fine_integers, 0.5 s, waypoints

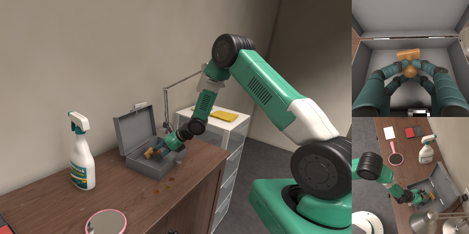R 367 -511 46, 53 -39 -75, -59 -80 0, 3, tips 19 -10 145, 18 10 145, -18 11 145, -18 -11 146. Camera 472 326 534, -18 -92 -34, -98 16 10
36655,-51107,4568,26110,-8589,9822,343,1932,-962,14466,1842,981,14505,-1842,1078,14514,-1842,-1149,14560

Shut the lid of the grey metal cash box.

36064,-50593,3141,26137,-8582,9778,2692,1862,-2191,14639,1842,2136,14607,-1842,2128,14624,-1842,-2144,14634
